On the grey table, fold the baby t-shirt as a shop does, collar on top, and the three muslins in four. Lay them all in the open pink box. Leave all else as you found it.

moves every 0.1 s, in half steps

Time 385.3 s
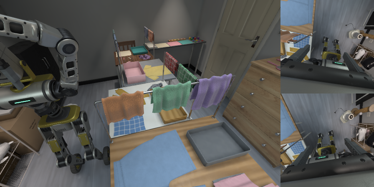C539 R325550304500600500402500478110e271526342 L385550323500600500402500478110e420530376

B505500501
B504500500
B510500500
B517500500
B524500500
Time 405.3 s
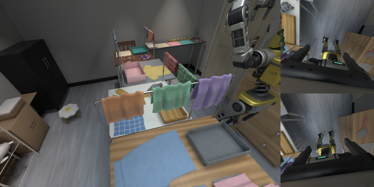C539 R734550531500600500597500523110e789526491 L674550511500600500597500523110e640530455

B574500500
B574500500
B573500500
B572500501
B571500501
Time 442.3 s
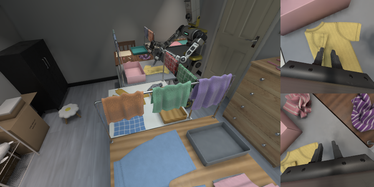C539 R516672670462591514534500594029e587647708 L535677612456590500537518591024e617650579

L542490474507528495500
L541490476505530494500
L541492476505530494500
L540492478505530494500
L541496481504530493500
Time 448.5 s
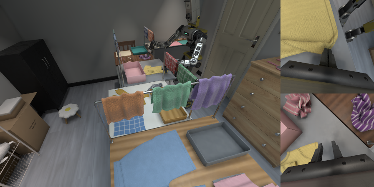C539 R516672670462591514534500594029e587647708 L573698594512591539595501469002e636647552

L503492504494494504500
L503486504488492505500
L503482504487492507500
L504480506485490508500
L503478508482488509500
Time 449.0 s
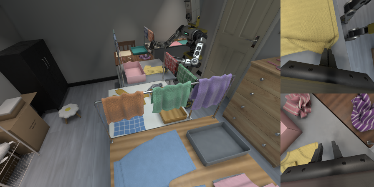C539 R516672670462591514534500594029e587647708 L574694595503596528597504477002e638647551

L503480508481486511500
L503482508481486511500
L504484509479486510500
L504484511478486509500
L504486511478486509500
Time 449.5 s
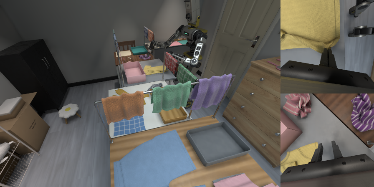C539 R516672670462591514534500594029e587647708 L575689598491599508599510489002e638647551

L504486511478488509500
L503488513477488511500
L501492512477488511500
L501494512478486509500
L503496513478486507500
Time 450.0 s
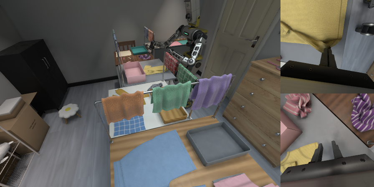C539 R516672670462591514534500594029e587647708 L576686601482597485598517498002e633649556

L502500514478486507500
L502502514478486507500
L501502516477486506500
L500504518478486504500e457490528
L499504520478486504500e432456510
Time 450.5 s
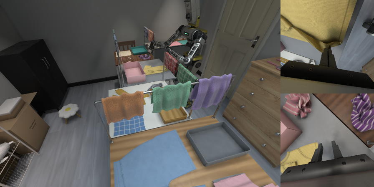C539 R516672670462591514534500594029e587647708 L576687606481590462597524507002e625650565

L500504518478486504500e419434509
L502506514478484504500e423432519
L502508514478484504500e431440535
L500510513479486503500e441450546
L500512513479486503500e452462554
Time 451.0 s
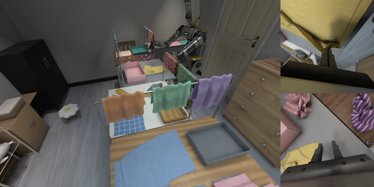C539 R516672670462591514534500594029e587647708 L576689609484579440594530514002e605633573

L498514513479486503500e463472560
L498514513479488501500e472480560
L499514511482490500500e482490554
L500514509484492501500e487496547
L501512507488494501500e492498538
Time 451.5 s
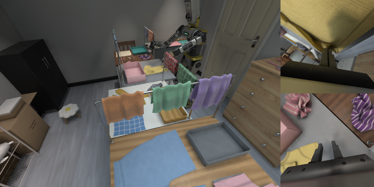C539 R516672670462591514534500594029e587647708 L575693612490566426592534518002e598629588

L499508506491496500500e496500529
L500506504494496499500e497496519
L501504503
L499502502
hold
hold
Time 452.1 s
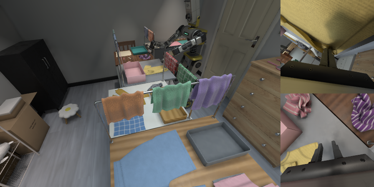C539 R516672670462591514534500594029e587647708 L575694613492563423592534519002e597628593

L501498498e495490502
L502496496e494486499
L502490492503500499500e493480487
L503486486505502498500e491474478
L503484481507502499500e490466470
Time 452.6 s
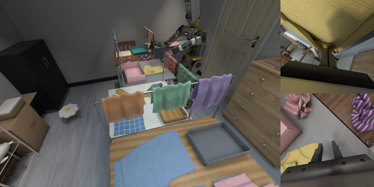C539 R516672670462591514534500594029e587647708 L576692611491565425592534518002e595624590

L506484479509502500500e490460466
L505488476512504499500e491456464
L506494471513504497500e496462464
L507498468513504497500e503470454
L509500464514504498500
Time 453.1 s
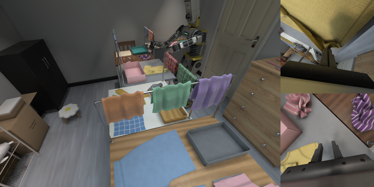C539 R516672670462591514534500594029e587647708 L577689604489573432593531518002e594613580

L509504464516504499500
L506504470514504498500
L504504479
L502504492500498500500
L498506504488496501500
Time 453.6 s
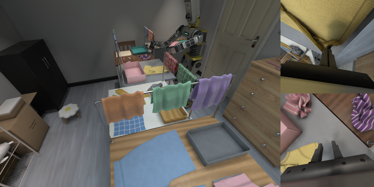C539 R516672670462591514534500594029e587647708 L579690597489579439594528519002e597611569

L496508512479494501500
L496508516475492501500
L498508517475492501500
L498508517479494501500
L498508517482494500500
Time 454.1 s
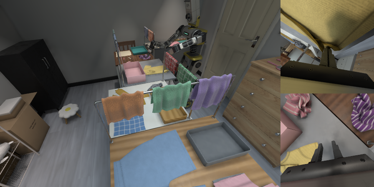C539 R516672670462591514534500594029e587647708 L578693601493564424593532519002e594618584

L497510514484494501500
L498510513487496500500
L498506508491498500500
hold
L499500502497500501500
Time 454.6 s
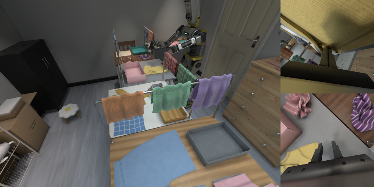C539 R516672670462591514534500594029e587647708 L578694604496556417592534518002e595622593

hold
hold
hold
L498502504
L496502507
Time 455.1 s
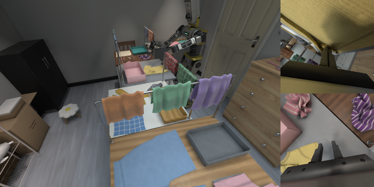C539 R516672670462591514534500594029e587647708 L577695605496555417592535518002e595623593

L497502510
L496500512
L495500513
L495502513
L496502512
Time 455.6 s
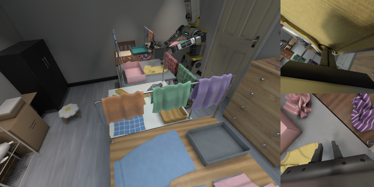C539 R516672670462591514534500594029e587647708 L576695608496555417592535518002e595623597

L495502509
hold
L499500502
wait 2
L501498503502500501522
L501496507
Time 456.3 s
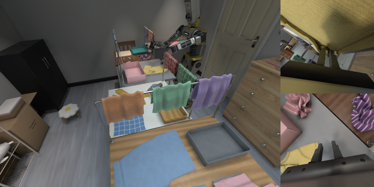C539 R516672670462591514534500594029e587647708 L576695609495556417592535518024e595624598

L501494512504500500500
L500490518509502500500
L497480519516506499500e489470486
L497474519523508498500e485450472
L500472509529506497500e486448461
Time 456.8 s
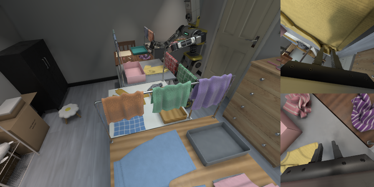C539 R516672670462591514534500594029e587647708 L576690614492567427593531519024e593617595

L500472500529504497500e493450443
L501470494530504499500
L503470490530504499500
L502472487530502499500
L502476487530502497500
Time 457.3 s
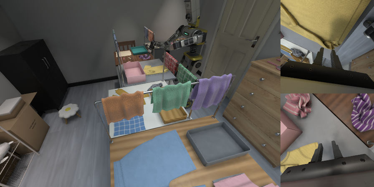C539 R516672670462591514534500594029e587647708 L576682612491586449594524524024e594606577

L503478486530502497500
L504478484531502500500
L504480484531500500500
L502484483530500499500
L501486480530500499500
